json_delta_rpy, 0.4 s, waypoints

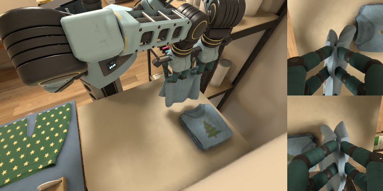R 362 40 268, -14 9 -99, -83 53 17, 1, tips 20 -3 130, 19 13 131, -19 18 129, -19 0 129. L 418 128 269, -14 9 -99, 83 -53 -17, 2, tips 18 8 130, 19 -10 131, -19 -12 132, -19 5 131. Base. Camera 516 -315 643, -41 47 -78, 80 59 -7

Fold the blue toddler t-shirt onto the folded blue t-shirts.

{"right": {"position": {"x": 9.6, "y": 11.1, "z": -1.2}, "rotation": {"roll": 2.0, "pitch": 3.1, "yaw": -0.2}, "thumb": {"thumb_x": -1.6, "thumb_y": 28.3, "thumb_z": -19.9}, "index": {"index_x": 0.0, "index_y": -42.2, "index_z": -31.2}, "middle": {"middle_x": 0.0, "middle_y": -36.9, "middle_z": -23.1}, "ring": {"ring_x": 0.0, "ring_y": 33.6, "ring_z": -30.7}}, "left": {"position": {"x": 10.3, "y": 11.4, "z": -1.8}, "rotation": {"roll": 1.9, "pitch": 3.0, "yaw": -0.1}, "grip": 0.00, "thumb": {"thumb_x": 1.2, "thumb_y": -27.0, "thumb_z": -17.5}, "index": {"index_x": 0.0, "index_y": 41.0, "index_z": -32.0}, "middle": {"middle_x": 0.0, "middle_y": 42.9, "middle_z": -33.0}, "ring": {"ring_x": 0.0, "ring_y": -39.4, "ring_z": -33.7}}, "base": {"forward": 0.0, "left": -0.4, "turn_left": 0.0}}
